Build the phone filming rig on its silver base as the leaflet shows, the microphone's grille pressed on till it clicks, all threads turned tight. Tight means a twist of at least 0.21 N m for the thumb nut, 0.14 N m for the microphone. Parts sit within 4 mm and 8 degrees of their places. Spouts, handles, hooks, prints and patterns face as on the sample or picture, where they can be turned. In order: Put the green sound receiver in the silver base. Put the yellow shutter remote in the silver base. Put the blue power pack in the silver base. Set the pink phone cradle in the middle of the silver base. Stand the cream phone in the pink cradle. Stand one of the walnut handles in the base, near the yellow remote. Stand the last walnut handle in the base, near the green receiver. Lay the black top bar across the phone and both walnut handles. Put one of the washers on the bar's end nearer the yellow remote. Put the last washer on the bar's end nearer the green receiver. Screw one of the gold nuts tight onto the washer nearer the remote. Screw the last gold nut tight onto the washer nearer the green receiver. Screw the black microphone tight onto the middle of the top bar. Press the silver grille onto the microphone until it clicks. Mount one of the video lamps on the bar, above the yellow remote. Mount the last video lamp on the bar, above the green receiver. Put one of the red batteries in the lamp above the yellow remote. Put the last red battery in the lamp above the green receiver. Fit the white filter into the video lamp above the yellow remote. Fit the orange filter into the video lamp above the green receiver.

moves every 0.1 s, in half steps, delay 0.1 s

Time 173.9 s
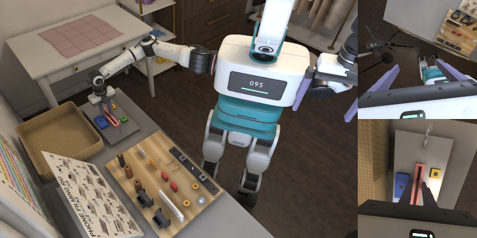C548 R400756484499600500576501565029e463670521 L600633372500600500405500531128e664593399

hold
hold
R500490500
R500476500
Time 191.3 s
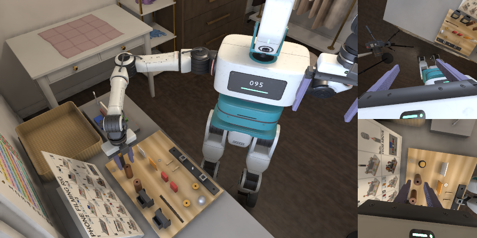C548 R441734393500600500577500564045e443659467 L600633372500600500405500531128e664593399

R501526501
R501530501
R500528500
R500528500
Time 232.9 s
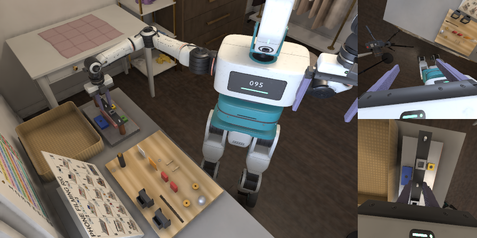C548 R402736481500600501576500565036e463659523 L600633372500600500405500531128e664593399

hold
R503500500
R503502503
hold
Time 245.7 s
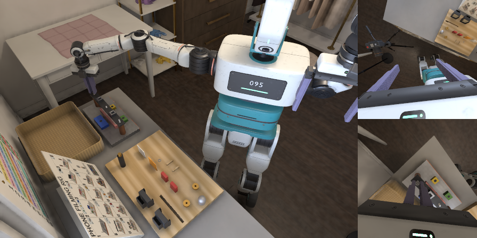C548 R380732506500600500599500483014e455657512 L600633372500600500405500531128e664593399

R500494500
R501496501
hold
R500504503
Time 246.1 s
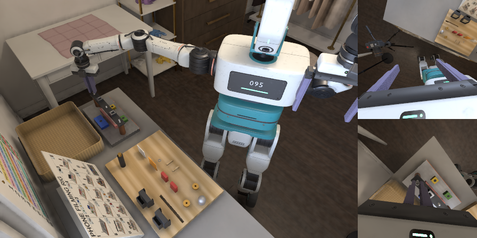C548 R380731506500600500599500483014e455657512 L600633372500600500405500531128e664593399

R499508501
hold
R500502500
hold
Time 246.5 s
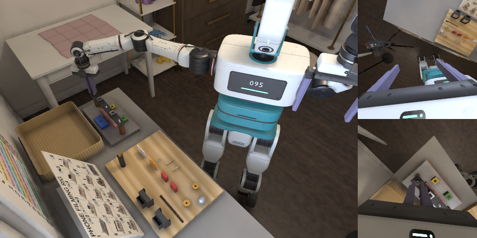C548 R380732506500600500599500483014e455657512 L600633372500600500405500531128e664593399

hold
R500502500
R500506500
R500510500
R500510500
R500510500
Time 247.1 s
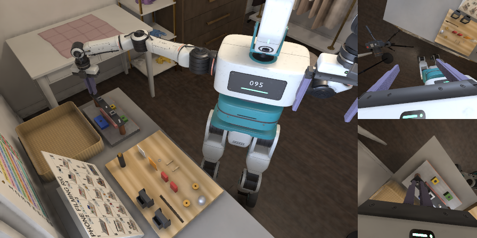C548 R380733506500600500599500483014e455658512 L600633372500600500405500531128e664593399

R500510500
R500510500
R500510500
R500508500
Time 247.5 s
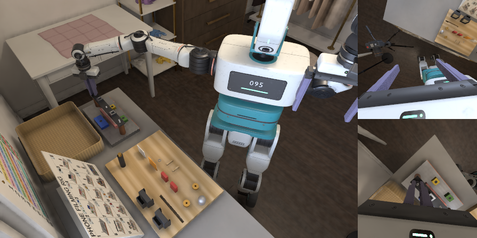C548 R380736506500600500599500483014e454658512 L600633372500600500405500531128e664593399

hold
hold
R500500500500500500515
hold
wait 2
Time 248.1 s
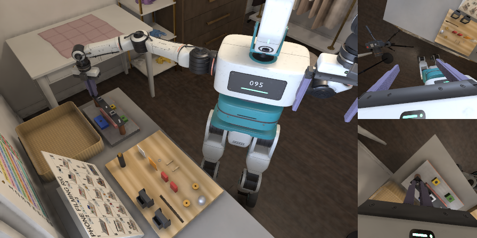C548 R380736506500600500599500483014e454658512 L600633372500600500405500531128e664593399

hold
hold
R500498500
R500486500e503504503
R500470500
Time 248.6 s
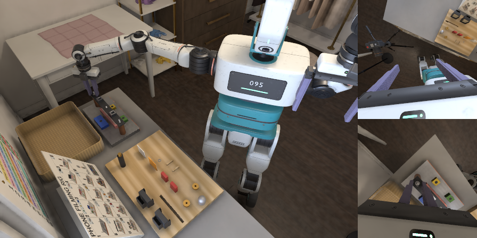C548 R380736506500600500599500483029e455658512 L600633372500600500405500531128e664593399

R503450497
R511438492
R533446468500502500500
R556462446500504500500e532498547
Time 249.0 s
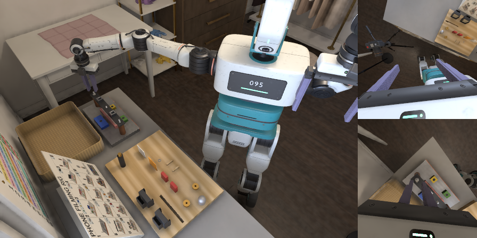C548 R382725504500600500598500483029e458656517 L600633372500600500405500531128e664593399

R567482434500504500500
R572498427499504499500
R574506425
R574508425499504499500
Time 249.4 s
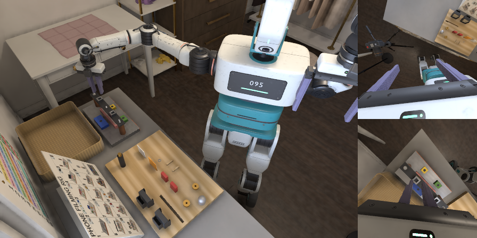C548 R395721492499600500598501480029e463656524 L600633372500600500405500531128e664593399

R574508425499504499500e511508514
R574508425500504497500
R574508425499504496500
R576508426497504497500
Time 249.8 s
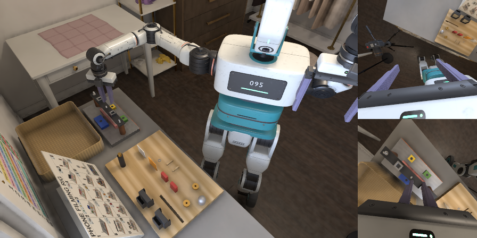C548 R413722474499600501597501477029e466656527 L600633372500600500405500531128e664593399

R576506426499504499500e493504496
R573506426499504499500e485506484
R572506425499504499500e479504479
R573506426499504499500e475502471
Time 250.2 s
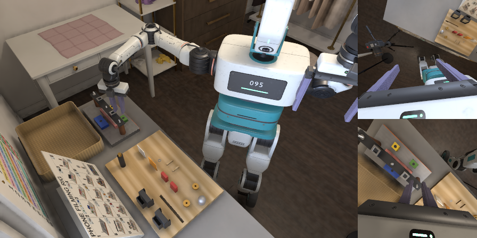C548 R429724458499600500597501474029e464656524 L600633372500600500405500531128e664593399

R574506427499504499500e469500466
R573506429499504499500e467500457
R572504427499504499500e462500450
R572506427500504497500e460502439
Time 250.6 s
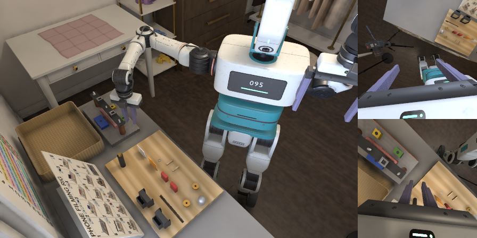C548 R445725442499600500596501471029e456656514 L600633372500600500405500531128e664593399

R572506427499504499500
R572508427499504499500
R567514432
R560522439500504500500
